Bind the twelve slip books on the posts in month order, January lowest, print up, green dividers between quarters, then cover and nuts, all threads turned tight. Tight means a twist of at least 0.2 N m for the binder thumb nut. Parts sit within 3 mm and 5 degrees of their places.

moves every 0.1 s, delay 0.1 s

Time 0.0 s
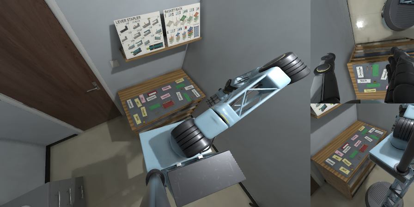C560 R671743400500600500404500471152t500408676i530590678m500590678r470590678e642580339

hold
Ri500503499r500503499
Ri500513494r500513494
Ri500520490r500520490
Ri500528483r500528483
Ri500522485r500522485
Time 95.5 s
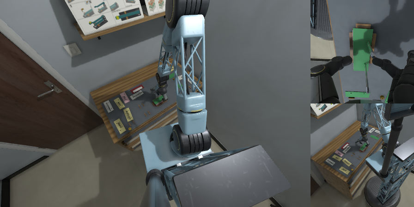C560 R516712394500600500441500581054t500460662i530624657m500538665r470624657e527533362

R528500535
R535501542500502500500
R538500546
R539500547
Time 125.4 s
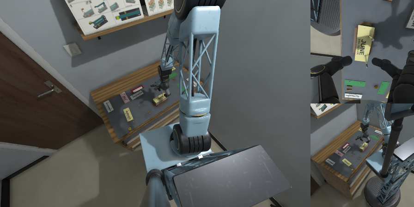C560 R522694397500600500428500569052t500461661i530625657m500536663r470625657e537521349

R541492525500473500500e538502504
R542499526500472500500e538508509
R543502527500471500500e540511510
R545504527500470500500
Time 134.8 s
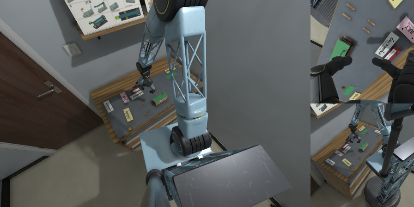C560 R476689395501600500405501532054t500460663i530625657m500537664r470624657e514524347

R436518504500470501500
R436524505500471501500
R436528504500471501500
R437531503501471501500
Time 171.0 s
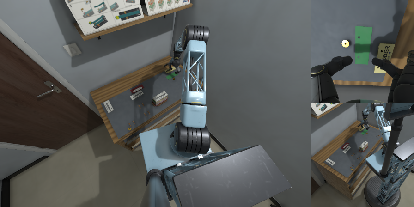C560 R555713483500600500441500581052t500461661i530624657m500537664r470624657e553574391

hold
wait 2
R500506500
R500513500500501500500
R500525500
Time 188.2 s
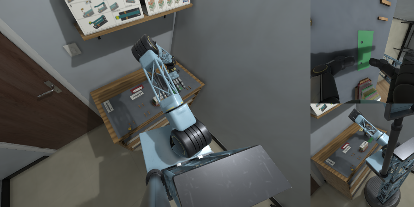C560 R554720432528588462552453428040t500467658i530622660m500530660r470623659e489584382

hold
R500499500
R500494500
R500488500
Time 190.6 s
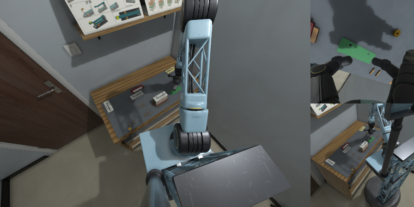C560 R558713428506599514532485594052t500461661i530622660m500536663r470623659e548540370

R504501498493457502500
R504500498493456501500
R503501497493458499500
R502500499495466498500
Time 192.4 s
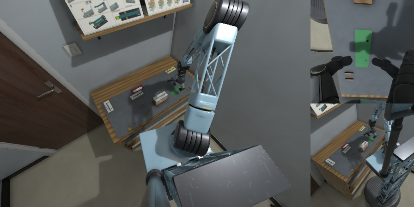C560 R560716426500600500441500581052t500461661i530622660m500536663r470623659e568546371

R499529500
R499518500t500502497i500503497m500498497r500502498
R500509499t500506497m500495497
R500505499
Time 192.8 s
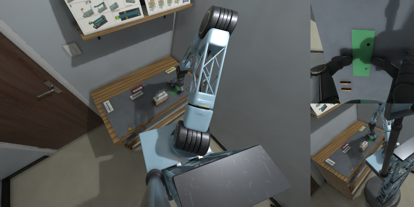C560 R560727426500600500441500581051t500461661i530622660m500536663r470623659e567554377

R500502500m500496499
Rt500498502m500499500
Rt500500501i500502498m500495498r500501499
Rt500502501i500498501m500494498r500497502
R500500500t500503500i500496503r500495504
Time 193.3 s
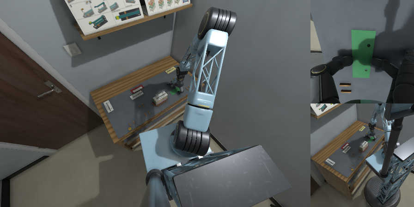C560 R560728426500600500441500581046t500463659i530621661m500533660r470622660e567554378

R500496500t500503499i500495504m500493498r500494505
R500490499t500504498i500494504r500494504
R498475498i500495503r500495504
R494460496
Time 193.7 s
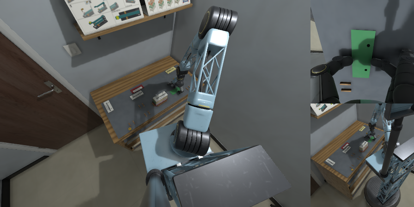C560 R560726426500600501441500581046t500463660i530612668m500532660r470613667e567553377

R484449489i500501499r500494504
R473447480i500503498r500496502
R461447472
R454450465r500497501
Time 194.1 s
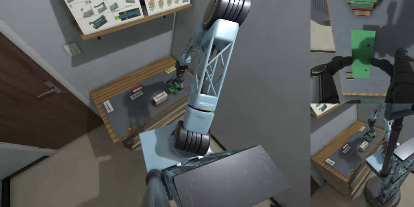C560 R553707422500600501441499581046t500463659i530604673m500532660r470607671e563537365

R450462462r500494503
R449476462r500493504e473476473
R449492463r500493504
R452502465
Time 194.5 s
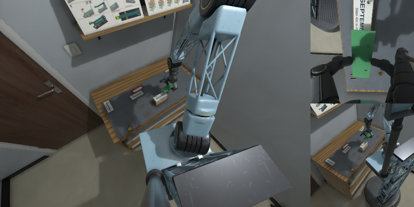C560 R534690406501600501441499581046t500463659i530604673m500532660r470601673e551522350

R460506471
R471506478
R484504487
R492501494
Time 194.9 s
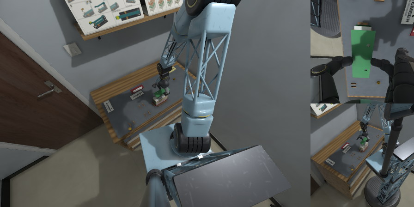C560 R517692394501600501442500581046t500463659i530605673m500532660r470597676e539519347

hold
hold
hold
hold
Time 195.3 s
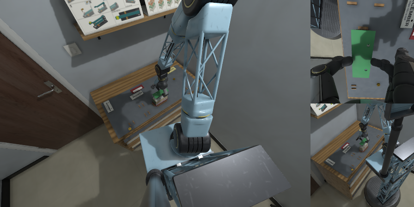C560 R515692392500600500441500581046t500463659i530605673m500532660r470597676e538519347

hold
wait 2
R500502500
R500503501
R500505501
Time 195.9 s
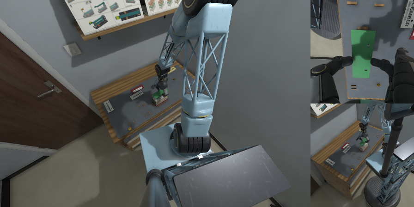C560 R515693392500600500441500581046t500463659i530605673m500532660r470597676e538520347

R500506500
R500506500
R500506500
R501505500
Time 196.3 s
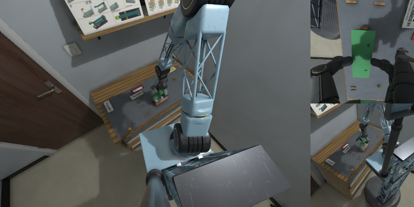C560 R514695392500600500441500581046t500463659i530605673m500532660r470597676e537521349

R501504500
R500502500m500495499
hold
hold
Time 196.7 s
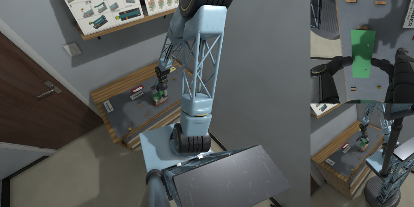C560 R514697392500600500441500581046t500463659i530605673m500533660r470597676e536522350

hold
R500503500
R500508500
R500517500
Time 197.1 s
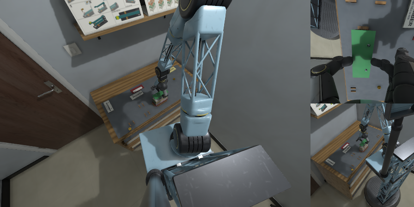C560 R514698392500600500441500581046t500463659i530605673m500533661r470597676e536522351

R500522500
R500520500
R501512500i500503498m500495499
Rt500501500i500501499m500498500
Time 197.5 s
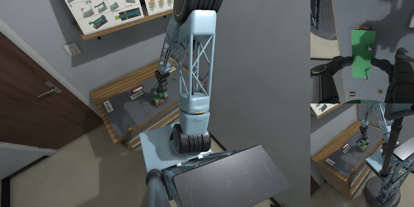C560 R515706392500600500441500581046t500463659i530605673m500533661r470597676e533528357

Rt500500501i500501500m500501500
R500498500t500499500
Rt500499501i500502499m500502500
Rt500498503i500508495m500504503r500509495
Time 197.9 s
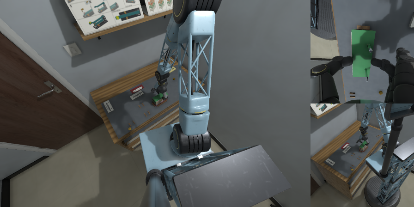C560 R515706392500600500441500581047t500463659i530604673m500533661r470597676e533528358

Rt500499502i500513491r500516491
Rt500499501i500513490r500516490
Ri500511491r500513491
R500499500i500509492m500501501r500507495
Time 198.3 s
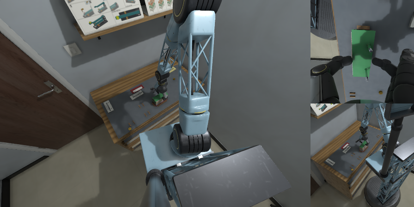C560 R515706392500600500441500581052t500461662i530615665m500537664r470612667e533528357

R500494500i500509492r500508494
R500487502500502500500t500499501i500508493
R503474509500508500500r500506495
R506465519500515500500i500503497r500505495
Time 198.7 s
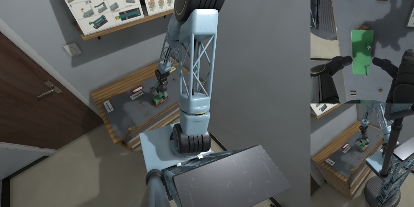C560 R515702393500600500443500582054t500461662i530620661m500538665r470619662e534526355

R511466534500526500500i500505496r500505495
R516476547499537500500r500504496
R519488556499544500500r500503497
R520497559500547500500r500503497e497517521
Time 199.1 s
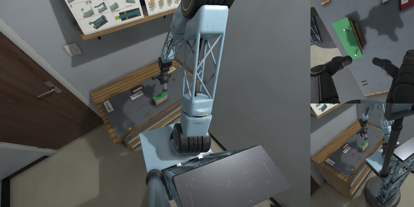C560 R520689409500600500484500599054t500460663i530622659m500538665r470620661e537522350

R520500560501548500500
R520501561501548500500r500503497
R519502561501547499500r500503497
R520504560501547499500r500503497
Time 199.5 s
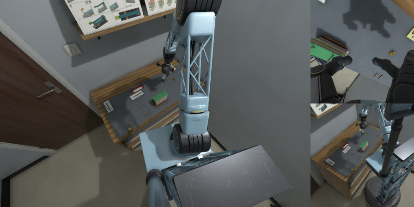C560 R528689435500600499553501585054t500460663i530623658m500538665r470618663e535530360

R520510560501547499500r500503497
R520516560501547500500
R519520559501547500500r500505496
R519521558502546499500
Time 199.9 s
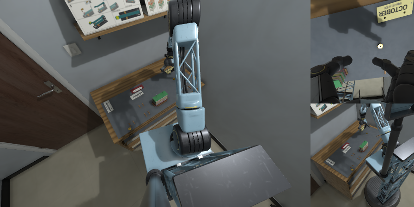C560 R537694460499600499596501529054t500460663i530624658m500538665r470616665e529545373

R519521556502544499500
R518521554501542499500r500505496
R517520550501539499500r500504496
R516520547502537499500
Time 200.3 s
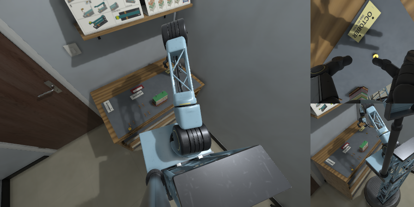C560 R544702484500600498594499465054t500460663i530624658m500538665r470621660e525568388

R515518544502535500500r500504496
R514518539502531500500
R512516532501525500500
R507511520501516500500
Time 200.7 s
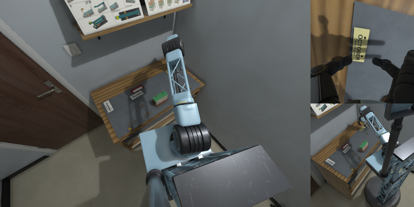C560 R550709502500600499566499425054t500460663i530624658m500538665r470621660e529593397

R503505509501507500500
hold
R500500500501500500500
hold
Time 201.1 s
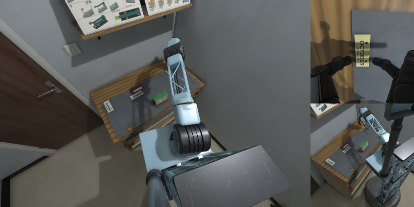C560 R552711506500600499558499418054t500460663i530624658m500538665r470621660e532603399

hold
hold
hold
hold
R498516497500498500500
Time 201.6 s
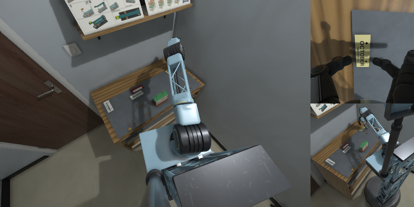C560 R552711506500600500558500418054t500460663i530624658m500538665r470621660e532602399

R496531495500496500500
R496536495500496500500r500505496
R497527497
R498516498500499500500r500503497
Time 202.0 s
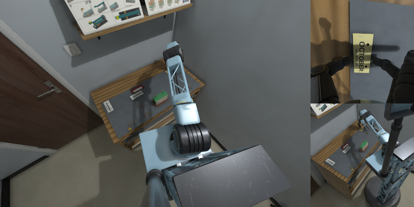C560 R550723504500600500562500421054t500460663i530624658m500538665r470623658e532607400

R499508500t500502497i500501499m500498497
R500503500t500505495m500494495
R501503499m500495496
R500502500m500495498
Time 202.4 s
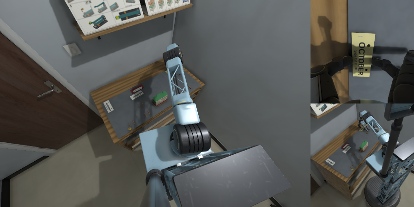C560 R550727504500600500562500421047t500463660i530623659m500534661r470625657e532610400

Rm500496500
Rt500498504m500497499r500499501
Rt500500503i500499501m500494498r500494505
R500500500t500502502i500493505r500493506
